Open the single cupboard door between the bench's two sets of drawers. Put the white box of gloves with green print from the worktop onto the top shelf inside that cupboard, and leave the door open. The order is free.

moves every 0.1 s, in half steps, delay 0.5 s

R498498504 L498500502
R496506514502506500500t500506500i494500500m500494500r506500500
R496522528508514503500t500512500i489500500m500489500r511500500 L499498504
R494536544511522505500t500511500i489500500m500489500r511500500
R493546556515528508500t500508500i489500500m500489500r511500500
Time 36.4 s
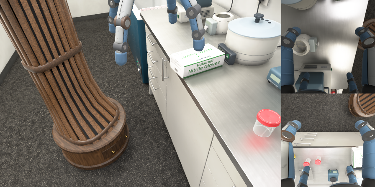C541 R501544351500600500555500584195t500390679i609500679m500609679r391500679e397489344 L572567516500600500445500416195t500610679i610500679m500390679r390500679e487508457

R490550559517532508500t500505500i489500500m500489500r511500500e510540499
R490552561517532506500t500505500i489500500m500489500r511500500e510538499
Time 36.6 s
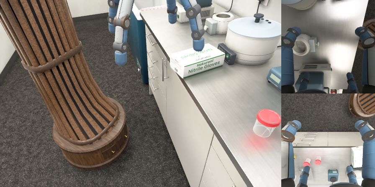C541 R501544351500600500555500583195t500391679i609500679m500609679r391500679e397489344 L572567516500600500445500416195t500610679i610500679m500390679r390500679e487508457

R490550559517532506500t500506500i489500500m500489500r511500500
R490550561519532508500t500507500i489500500m500489500r511500500
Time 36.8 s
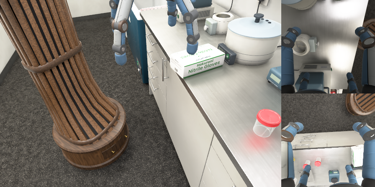C541 R500549356498600505563497578178t500401679i599500679m500599679r401500679e398492344 L572567516500600500445500416195t500610679i610500679m500390679r390500679e487508457

R490550559519534508500t500508500i489500500m500489500r511500500
R490552559517532506500t500508500i489500500m500489500r511500500
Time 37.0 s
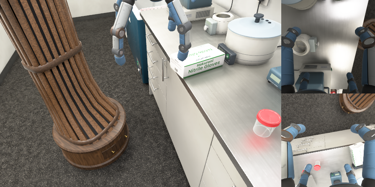C541 R499554363496599512572495569168t500405679i592500679m500592679r408500679e399496344 L572567516500600500445500416195t500610679i610500679m500390679r390500679e488508457

R490552559517532506500t500509500i489500500m500489500r511500500e492546497
R490550561517532506500t500509500i489500500m500489500r511500500
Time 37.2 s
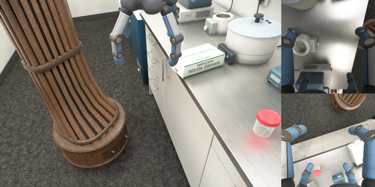C541 R499559368495599516578493562160t500408679i587500679m500587679r413500679e398498343 L572567516500600500445500416195t500610679i610500679m500390679r390500679e488508457

R490550561517532506500t500509500i488500500m500488500r512500500
R488552561519532507500t500509500i488500500m500488500r512500500
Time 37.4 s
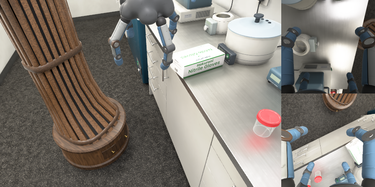C541 R498564374495597524586492551149t500412679i580500679m500580679r420500679e398503343 L572567516500600500445500416195t500610679i610500679m500390679r390500679e488508457

R488552559519532507500t500510500i488500500m500488500r512500500
R490552559517532508500t500512500i487500500m500487500r513500500e484554502
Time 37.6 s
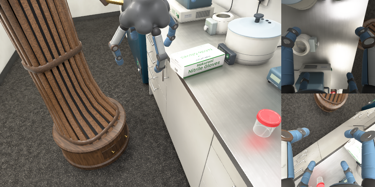C541 R497570381496595530591492540137t500418679i574500679m500574679r426500679e397509342 L572567516500600500445500416195t500610679i610500679m500390679r390500679e488508457

R490552559517532508500t500512500i487500500m500487500r513500500e483554504
R488552561517532506500t500513500i487500500m500487500r513500500e477554503
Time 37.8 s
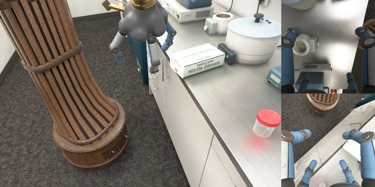C541 R496576388497593537596492527124t500424679i567500679m500567679r433500679e395513342 L572567516500600500445500416195t500610679i610500679m500390679r390500679e488508457

R488552561517532506500t500513499i488500499m500488499r512500499
R490552559517534506500t500513499i494500499m500494499r506500499
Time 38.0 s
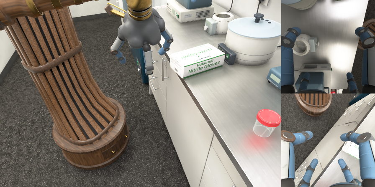C541 R495583396500589545599494511107t500431679i558500679m500558679r442500679e392523341 L572567516500600500445500416195t500610679i610500679m500390679r390500679e488508457

R492552561517534506500t500513500i495500500m500495500r505500500
R492552561517532506500t500502500i498500500m500498500r502500500
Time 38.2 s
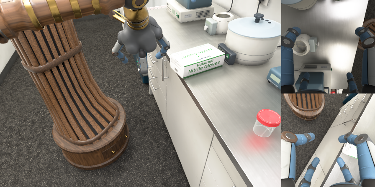C541 R494589402503587550600497499091t500439679i550500679m500550679r450500679e390528341 L572567516500600500445500416195t500610679i610500679m500390679r390500679e488508457

R494550562517532506500t500507497i485500495m500485495r515500495e478558515
R496552562517532506500t500503500i499500500m500499500r501500500e478554515
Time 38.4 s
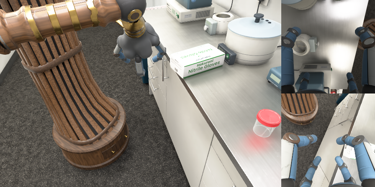C541 R493593407506584554599499489079t500445679i544500679m500544679r456500679e388531341 L572567516500600500445500416195t500610679i610500679m500390679r390500679e488508457

R500552563517532506500
R502552565517532506500t500501501
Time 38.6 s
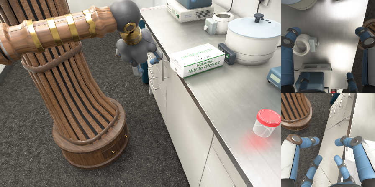C541 R492599414511581558597503476067t500454679i540500679m500540679r460500679e385537342 L572567516500600500445500416195t500610679i610500679m500390679r390500679e488508457

R506552565517534506500t500506498i491500497m500491497r509500497
R510552566517534506500t500501500i501500500m500501500r499500500
